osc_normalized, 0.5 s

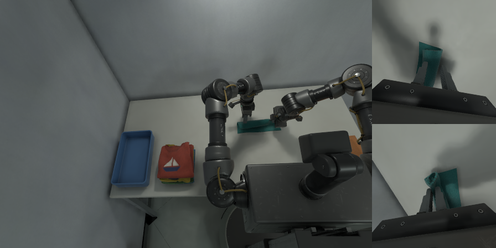R 546 -79 46, 42 3 -91, -91 2 -42, 9. L 557 87 62, -15 1 -99, 99 -2 -15, 32. Base. Camera -127 278 1074, 55 13 -83, 1 -99 -14

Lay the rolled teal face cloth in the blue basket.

[-0.047, -0.003, -0.025, 0.012, -0.426, 0.015, 0.90, 0.000, 0.000, 0.000, 0.000, 0.000, 0.000, 0.41, 0.000, 0.000, 0.000]
